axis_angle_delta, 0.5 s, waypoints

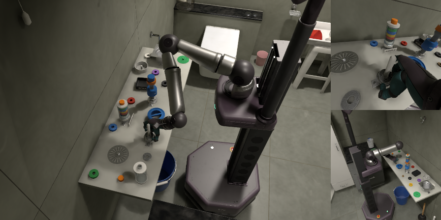R 471 159 857, 32 28 -91, 66 -75 0, 33, tips 16 14 110, 15 81 111, 6 43 71, -10 40 63, -22 39 56. Base. Camera 285 961 2070, 8 -63 -77, -99 -12 0

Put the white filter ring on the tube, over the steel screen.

position: -2.0 -2.9 2.0; rotation: -0.38 0.55 -0.75 3.5; gripper: 3.4; thumb: 0.0 0.0 0.0; index: 0.0 0.0 0.0; middle: 0.0 0.1 0.2; ring: 0.0 0.0 0.3; little: 0.0 -0.1 0.3
base: 0.0 0.0 0.0
